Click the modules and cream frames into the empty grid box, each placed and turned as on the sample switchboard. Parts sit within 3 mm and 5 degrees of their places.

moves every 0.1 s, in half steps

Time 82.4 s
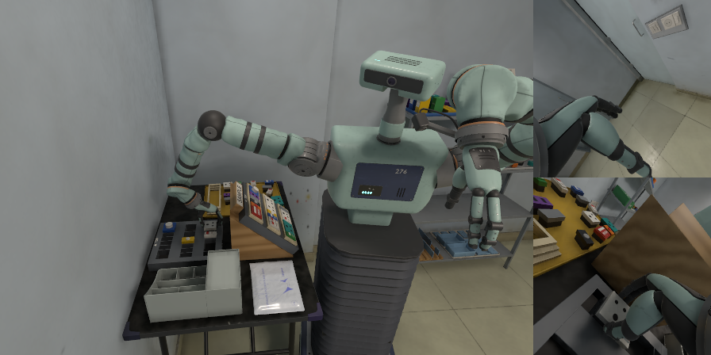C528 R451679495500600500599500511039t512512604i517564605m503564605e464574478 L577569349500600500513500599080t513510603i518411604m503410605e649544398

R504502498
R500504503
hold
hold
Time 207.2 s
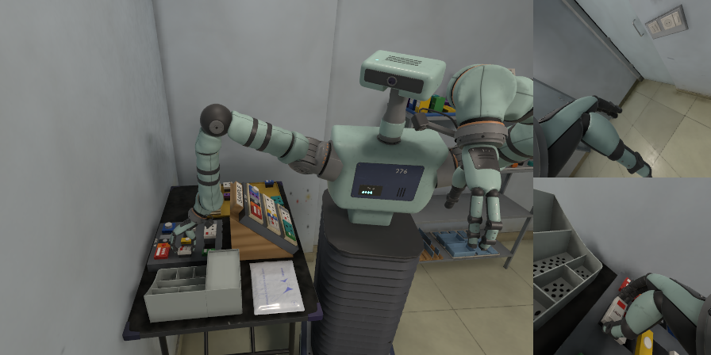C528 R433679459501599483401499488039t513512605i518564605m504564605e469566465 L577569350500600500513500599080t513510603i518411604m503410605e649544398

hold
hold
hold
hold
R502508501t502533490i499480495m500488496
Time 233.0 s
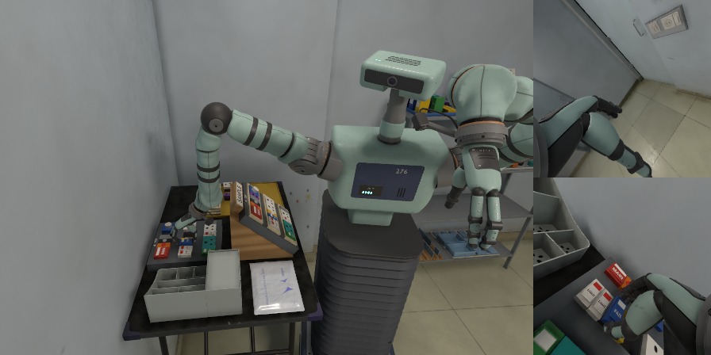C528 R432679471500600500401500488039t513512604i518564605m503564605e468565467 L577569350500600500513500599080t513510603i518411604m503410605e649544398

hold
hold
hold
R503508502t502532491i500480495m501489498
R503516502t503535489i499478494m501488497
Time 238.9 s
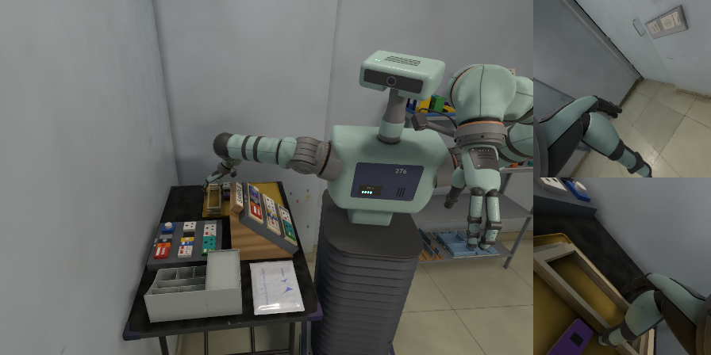C528 R443687567500600500401500488064t513501605i518578605m503578605e468604512 L577569350500600500513500599080t513510603i518411604m503410605e649544398

Rt500505500i500495500m500495500
R502498501t500505500i500495500m500495500
Rt500505500i500495500m500495500
Rt499500500i500495500m500495500
Rt500504500i500498500m500499500
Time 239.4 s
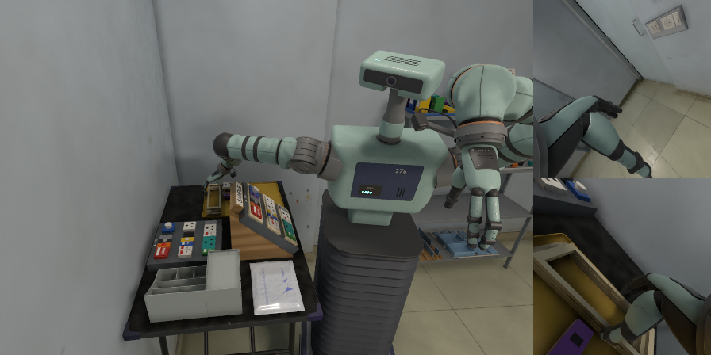C528 R443687567500600500401500488056t513504604i518573605m503573605e468604512 L577569350500600500513500599080t513510603i518411604m503410605e649544398

Rt500514500i500493500m500497500
Rt501524498i500489499m500495499
R502496501499498502500t501524497i500487499m500493499
R502490501t502524497i500485499m500491499
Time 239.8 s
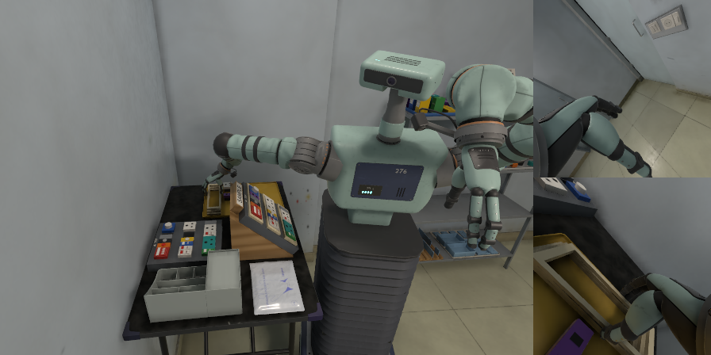C528 R443687567500600500401500488054t513506605i518572605m503573605e468604512 L577569350500600500513500599080t513510603i518411604m503410605e649544398

R502482501
R502472501
R502462501500498500500
R494450495500486500500
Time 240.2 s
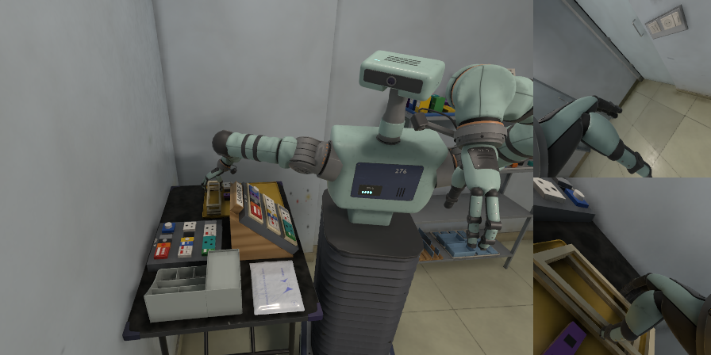C528 R443681567499600500401499487054t513506605i518572605m503573605e467601511 L577569350500600500513500599080t513510603i518411604m503410605e649544398

R487448488500470500500
R486458479498448499500
R490470473498430499500
R495484466500420500500
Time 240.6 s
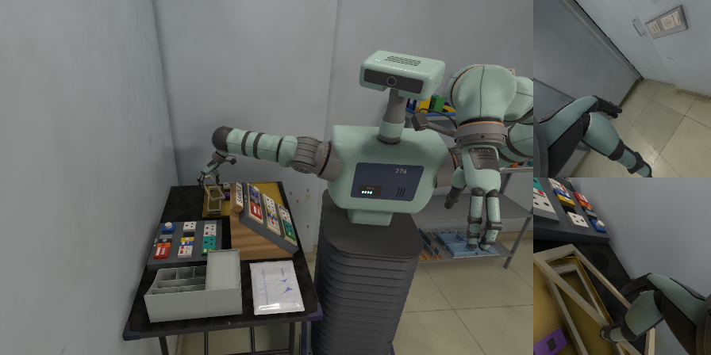C528 R440672562500600500412500452054t513506605i518572605m503573605e468598512 L577569350500600500513500599080t513510603i518411604m503410605e649544398

R497494460499414502500
R499496457499410502500
R502496454500408500500
R504496451500408500500
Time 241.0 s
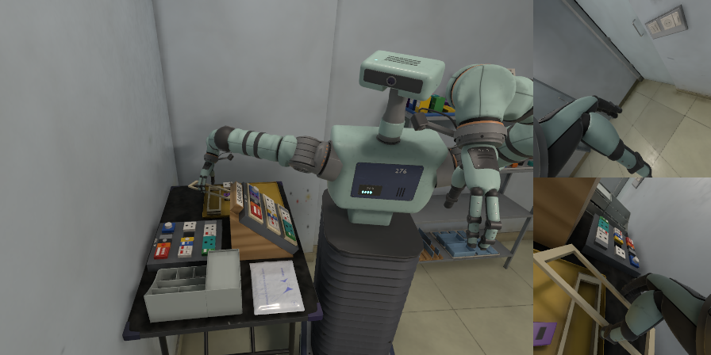C528 R439672553499600500462500408054t513506605i518572605m503573605e469599514 L577569350500600500513500599080t513510603i518411604m503410605e649544398

R505498446500410500500
R506498442498410499500
R507496440498408499500
R509496434500408500500
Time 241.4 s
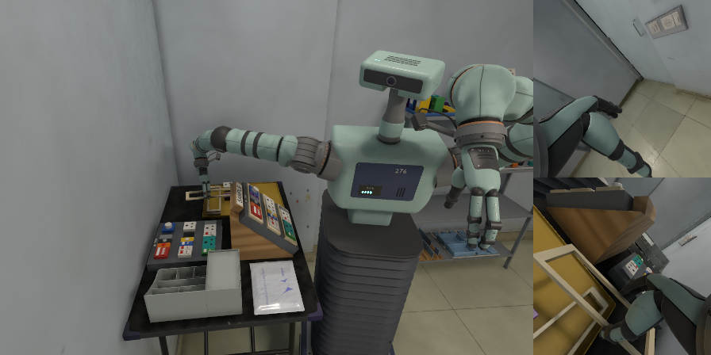C528 R440672542500600500521500402054t513506605i518572605m503573605e466596508 L577569350500600500513500599080t513510603i518411604m503410605e649544398

R512498427500410500500
R514498418500410500500
R515496409501408498500
R519496397501410498500
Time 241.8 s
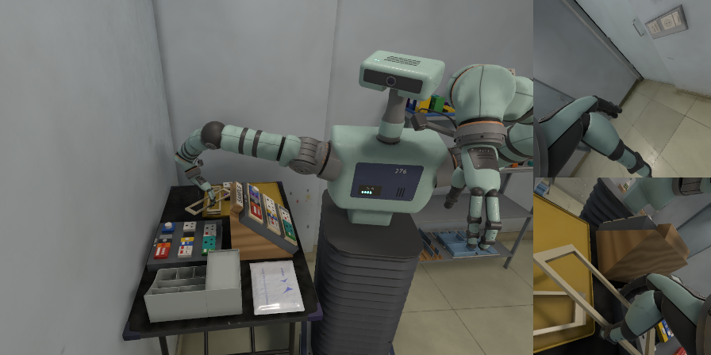C528 R443672523499600500583501444054t513506605i518572605m503573605e462586491 L577569350500600500513500599080t513510603i518411604m503410605e649544398

R522496387500414500500
R525496379500426500500
R525496376500440500500
R524500384498458499500
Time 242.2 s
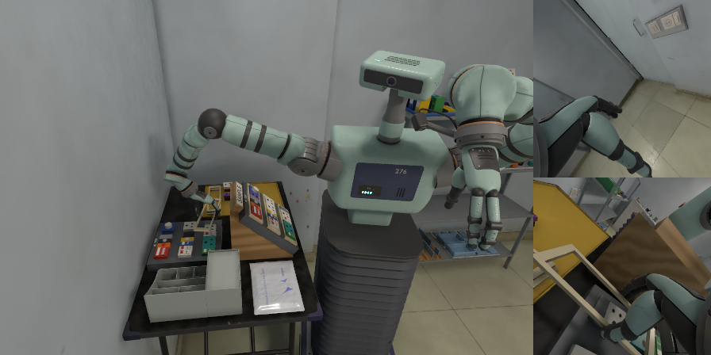C528 R448672497499600500600501497054t513506605i518572605m503573605e465571477 L577569349500600500513500599080t513510603i518411604m503410605e649544398

R523508395498474499500
R518520419500486500500
R515528444
R509520472498500499500
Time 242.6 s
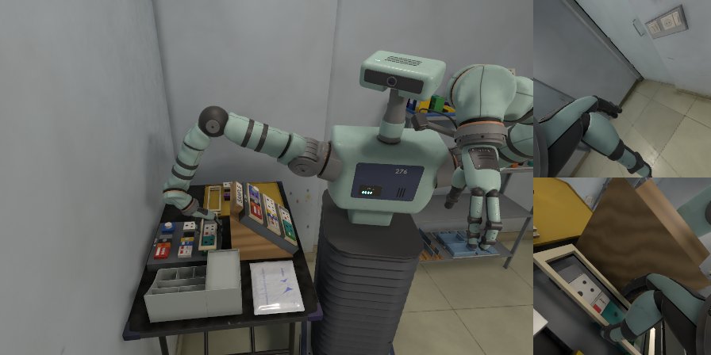C528 R451677479499600500599501511054t513506605i518572605m503573605e465570475 L577569349500600500513500599080t513510603i518411604m503410605e649544398

hold
R503496500
hold
hold
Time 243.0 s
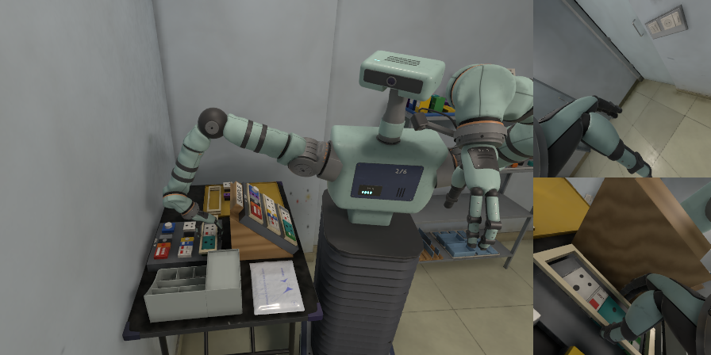C528 R452678477500600500599500511054t513506605i518572605m503573605e465571475 L577569350500600500513500599080t513510603i518411604m503410605e649544398

hold
hold
R502504501501500498500
R502510501503502500500
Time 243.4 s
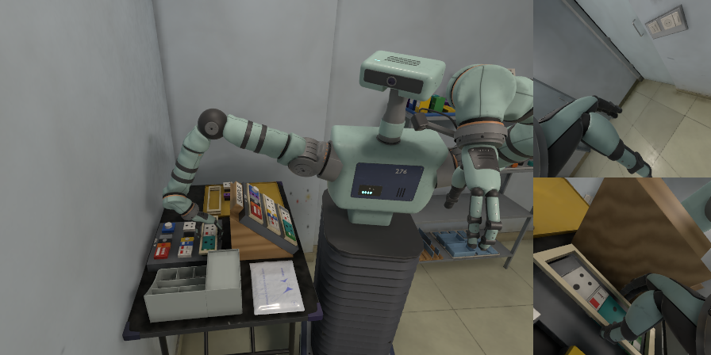C528 R452679477500600501599500510054t513506605i518572605m503573605e465572476 L577569350500600500513500599080t513510603i518411604m503410605e649544398

R500512503503502500500
R502510501
R502508501
R502506501
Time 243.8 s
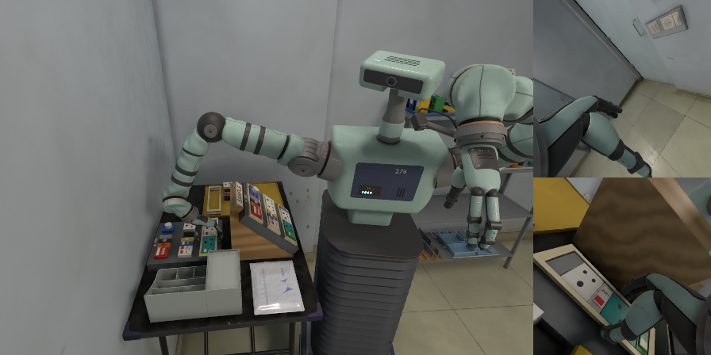C528 R451682477501600501600499510054t513506605i518572605m503573605e463575477 L577569350500600500513500599080t513510603i518411604m503410605e649544398

R503506502
R503504502
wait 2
Rt500512500i499492500m500496500
R502496501t500501500i500500501m500500501
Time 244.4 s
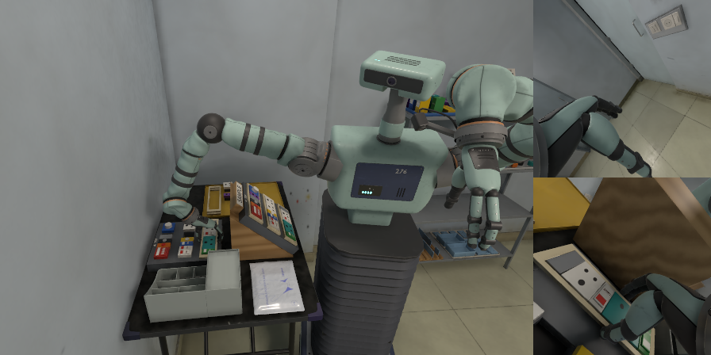C528 R452683477501600501600499510054t513506605i518572605m503573605e463576478 L577569350500600500513500599080t513510603i518411604m503410605e649544398

R502494501500500503500t500499500i500501500m500501500
Rt500499500i500502500m500502500
R503494502t500498500i500502500m500502500
Rt500498500i500503500m500503500
